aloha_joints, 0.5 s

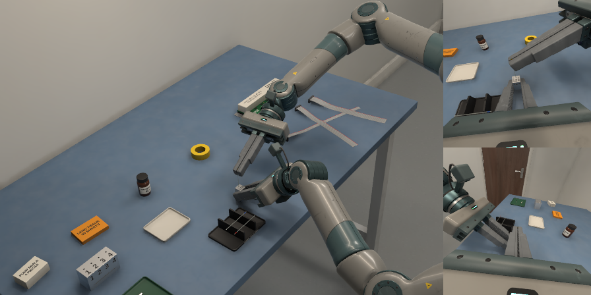R joints 95 74 -116 103 -10 17 -91, 668 -335 92, 61 70 -37, 75 -66 0, 1. L joints 60 -8 -71 81 -152 61 35, 667 -321 23, 53 -59 -62, -74 -67 0, 20. Torso joints 661. Camera 815 817 1030, -7 -80 -60, -99 14 -6
[1.040, -0.135, -1.238, 1.420, -2.662, 1.058, 0.603, 0.15, 1.655, 1.285, -2.022, 1.805, -0.177, 0.304, -1.584, 0.01, 0.661]

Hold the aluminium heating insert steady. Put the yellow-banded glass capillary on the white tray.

[1.040, -0.136, -1.238, 1.418, -2.661, 1.058, 0.603, 0.12, 1.760, 1.292, -2.085, 1.825, -0.243, 0.311, -1.482, 0.04, 0.661]
